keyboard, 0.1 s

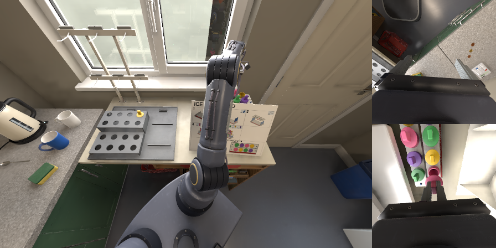R 235 477 641, 0 100 0, -1 0 -100, 11. L -591 367 -137, 0 100 0, -71 0 -70, 110. Base. Head -45 53. Camera 689, 0 80 61, 100 0 0

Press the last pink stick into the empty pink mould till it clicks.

R> f11 x11
